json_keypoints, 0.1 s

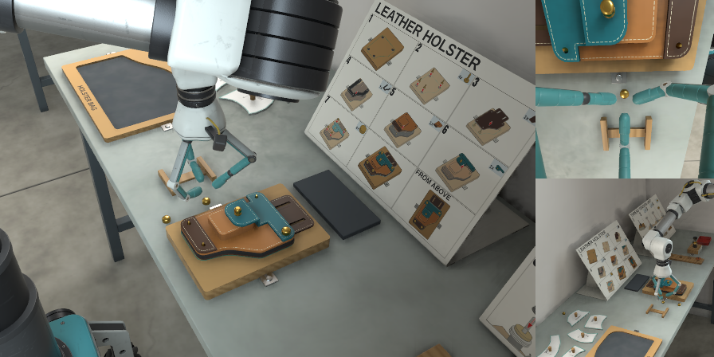R 400 -53 16, 0 0 -100, -87 50 0, 25, tips 0 -19 167, 16 9 168, -17 9 167. Base. Camera 133 -782 704, 36 67 -64, 88 -47 0
{"arm": {"points": [400.4, -52.9, 136.5, 419.4, -64.3, 16.4, 380.5, -42.0, 16.5], "thumb": [0.0, -19.1, 167.4], "index": [16.1, 9.1, 167.7], "middle": [-16.6, 9.3, 167.3]}, "base": [0.0, 0.0, 0.000]}

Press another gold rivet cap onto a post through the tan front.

{"arm": {"points": [400.9, -53.1, 132.3, 420.3, -64.2, 12.3, 381.2, -41.9, 12.4], "thumb": [0.0, -18.8, 167.5], "index": [15.9, 9.2, 167.6], "middle": [-16.3, 9.2, 167.6]}}
